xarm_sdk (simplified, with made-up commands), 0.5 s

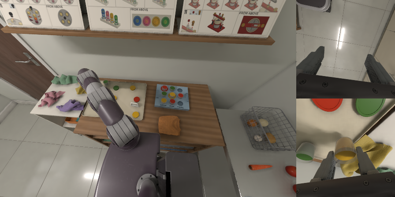R 490 -650 81, 27 -28 -92, 72 70 0, 49. L 323 431 191, 0 0 -100, 0 100 0, 94. Base. Head -86 57. Camera -52 -71 842, 4 -54 -84, -100 -7 0
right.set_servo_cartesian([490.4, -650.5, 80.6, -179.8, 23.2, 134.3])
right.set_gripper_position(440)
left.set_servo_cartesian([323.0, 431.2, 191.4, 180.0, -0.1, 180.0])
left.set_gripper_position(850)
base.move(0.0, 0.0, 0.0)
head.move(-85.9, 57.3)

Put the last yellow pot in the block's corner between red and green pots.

right.set_servo_cartesian([387.1, -676.7, 125.3, -179.7, 22.9, 123.4])
right.set_gripper_position(382)
left.set_servo_cartesian([322.4, 431.6, 191.4, 180.0, -0.1, 180.0])
head.move(-85.8, 57.3)
